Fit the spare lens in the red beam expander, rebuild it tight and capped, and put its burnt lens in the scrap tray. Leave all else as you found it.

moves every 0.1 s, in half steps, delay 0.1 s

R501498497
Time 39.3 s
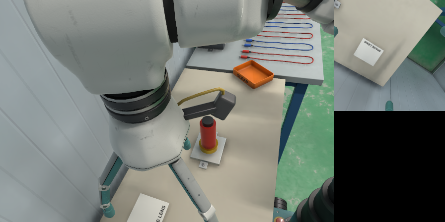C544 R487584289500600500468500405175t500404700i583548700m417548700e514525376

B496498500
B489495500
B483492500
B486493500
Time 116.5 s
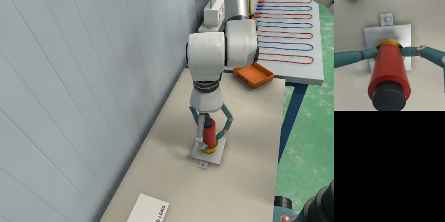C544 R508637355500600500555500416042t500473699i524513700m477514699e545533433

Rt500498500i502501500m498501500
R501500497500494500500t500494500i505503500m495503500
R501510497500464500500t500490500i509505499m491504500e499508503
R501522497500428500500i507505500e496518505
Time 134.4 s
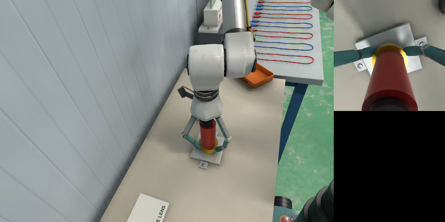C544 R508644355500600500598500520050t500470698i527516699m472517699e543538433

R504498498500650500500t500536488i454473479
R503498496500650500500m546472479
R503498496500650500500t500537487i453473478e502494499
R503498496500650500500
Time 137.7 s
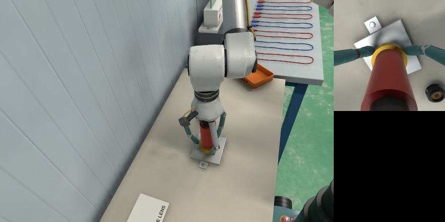C544 R509644355500600500481500598055t500467699i529517699m470517699e543534431

R501498497500438500500t500498500i503501500m497502500e502504504
R501498497500402500500t500498500m498502500
R501498497500372500500i502501500e503504505
R501498497500358500500t500498500i502501500m499501500
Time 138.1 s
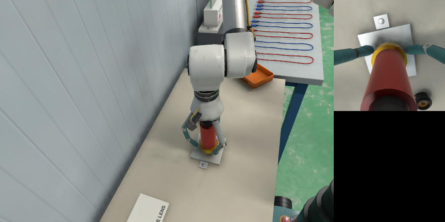C544 R508644355500600500449500586060t500464699i532519699m468519699e543534431

R501498497500352500500e504506507
R503498496500350500500t500498501
R504498498500350500500e505502504
R504498498500350500500
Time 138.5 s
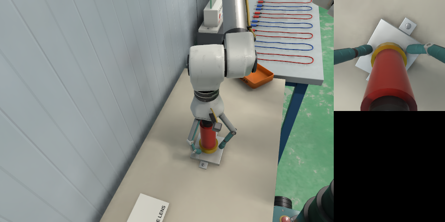C544 R508644355500600500406500535063t500462699i533519699m467519699e543535432

R501498497500350500500
R501498497500350500500e502506504
R501498497500350500500
R501498497501350502500
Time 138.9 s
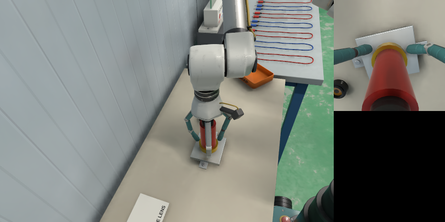C544 R509644355500600500409500458064t500462699i533519699m467519699e543536432

R501498497501350502500e502506504
R501498497501348502500
R501498497500348500500
R501498497502350499500e502502504
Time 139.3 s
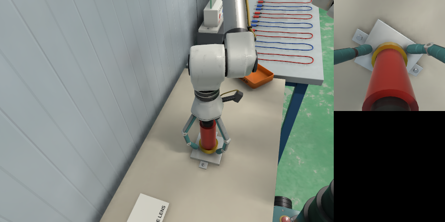C544 R508644355500600500476500403064t500462699i533519699m467519699e543536432

R501498497502350499500
R501498497500350500500e503498501
R501498497500350500500
R502498499500350500500
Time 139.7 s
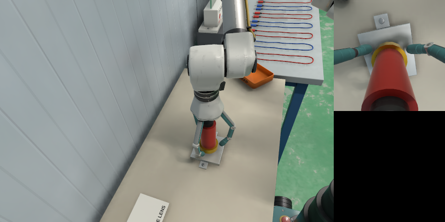C544 R509644355500600500544500410064t500462699i533519699m467519699e543537432

R502498499501350502500e503508505
R501498497501348502500
R501498497501348502500e502506504
R503498496500350500500
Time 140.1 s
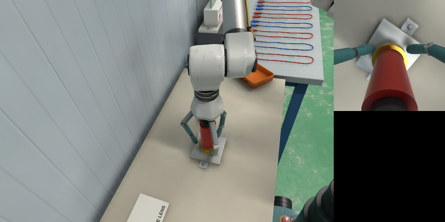C544 R508644355500600500597500478064t500462699i533519699m467519699e543537433

R501498497500350500500e505500504
R501498497500350500500
R501498497500350500500
R502498499500356500500e505502504
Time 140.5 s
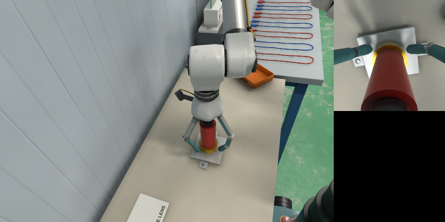C544 R508644355500600500584500554064t500462699i533519699m467519699e543538433

R502498499500394500500
R501498497500436500500
hold
hold
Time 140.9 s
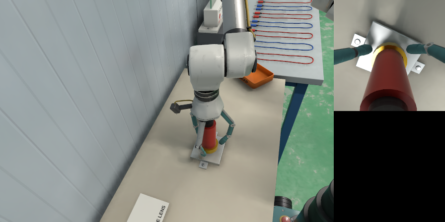C544 R509644355500600500544500590064t500462699i533519699m467519699e543538433

hold
hold
Rt500503500i498499500m502499500
R502498499500502500500t500505500i496497500m504498500
R502498499500504500500t500505500
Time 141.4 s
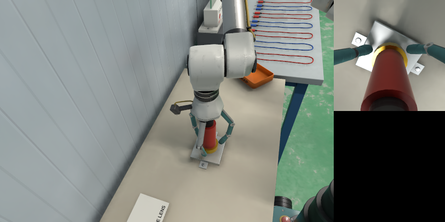C544 R508644355500600500542500591061t500463700i532519699m468519699e543538433

R502498499500508500500t500505500i496498500m504498500
R501498497501514502500t500501500i496498500m499500500
R501498497501528502500t500509498i490494498m510494498
R503498496500564500500t500525493i470483490m530482490
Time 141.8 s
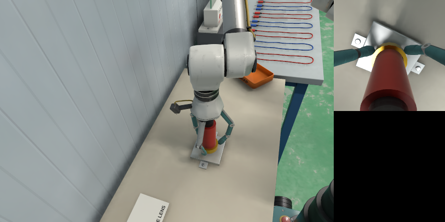C544 R508644355500600500546500589056t500466700i529517700m470518699e543538433

R503498496500600500500t500539486i453474479m548472479
R501498497500630500500t500542484i448472475m550469475e502502504
R502498499500644500500t500540485i449473475m548469476
R502498499500650500500t500538486i450474476m546469477e503496501
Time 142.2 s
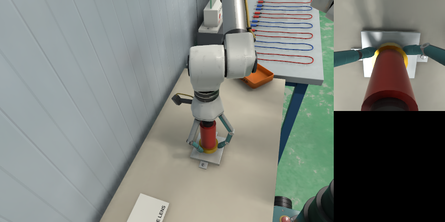C544 R508644355500600500583500556050t500470698i528515699m473518699e543538433

R504498498500652500500t500537487i451474477m545469478
R504496498500654500500e504496503
R503496496500654500500
R503498496500654500500e503496501
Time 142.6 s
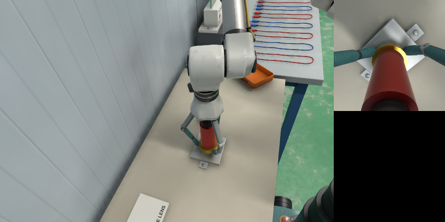C544 R508644355500600500598500479050t500470698i528515699m473517699e543538433

R503498496500652500500t500537487i451475478
R503498496500652500500e502496499
R503496496500652500500
R503496496500654500500e502496499
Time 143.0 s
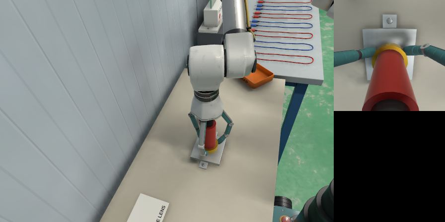C544 R509644355500600500553500415050t500470698i528516699m473517699e543537433

R502498495500654500500
R500498496500654500500e502496499
R500498496500652500500
R500496496500652500500e504492498
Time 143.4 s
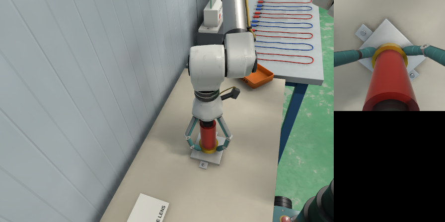C544 R509644355500600500475500403050t500470698i527516699m473517699e543537433

R500496496500652500500
R500496496500654500500
R498496496502654499500t500536488i451476478
R498496496500654500500e502494499
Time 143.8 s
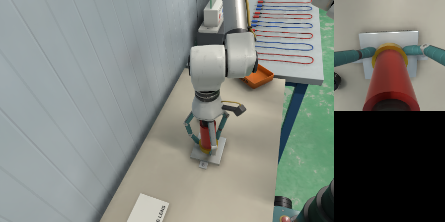C544 R509644355500600500413500451050t500470698i529514699m474519699e543536432

R500498496500646500500i448481478m541465479
R500496496500610500500t500535488i446489479m535460480
Rt500533489i446496481m529455481
Rt500530491i451503484m523451483
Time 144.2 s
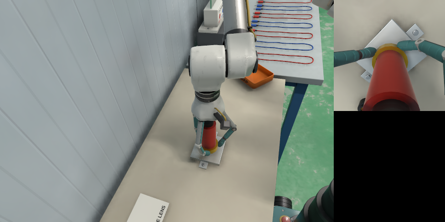C544 R509644354500600500402500518049t500471698i529502698m482528698e543535432

R499496503501514502500t501527493i457512488m517450485
Rt501523494i461515490m514452487
Rt501521494i465515491m511455489
Rt501519495i467515492m510457490
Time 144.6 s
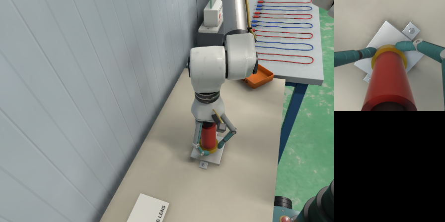C544 R509644354500600500403500525049t500470698i528501698m482529698e543535431

Rt501514497i476506495m511470494
Rt500505499i492499499m504491499
Rt500501500i501495500m501501500
Rt500500499i501497500m499502500
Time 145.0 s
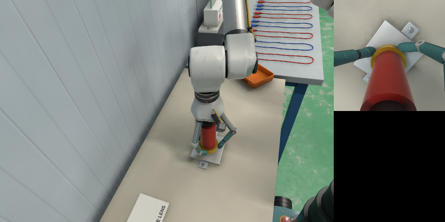C544 R508644354500600500403500525051t500468698i529505698m481528698e543535432

R501494502t500499500i501498500
R501480502t500499500i500500499m497501500
R502460499499500498500t500496500i503505499m494501500
R502428499t500492501i506511500m490496501
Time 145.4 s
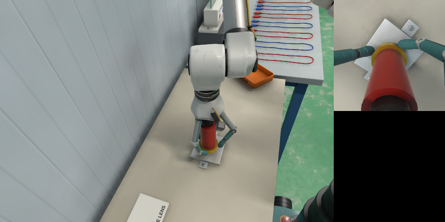C544 R509643355500600500404500527057t500466698i533504698m479530698e544535432

R501398497i504515501m490493501e534448504
R501376497499500498500t500498501i501511501m492493501e544436506
R502362499499500498500i498505500m496495500e550432505
R502362504i498501500m498497500e552440508
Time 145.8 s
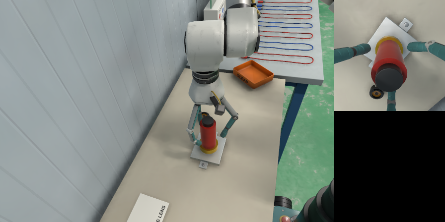C544 R508628355500600499404500527068t500459699i536519699m467522699e548528433

R501370515498500496500e556452515
R502396538m499499500
R502426563498500496500
R502462592
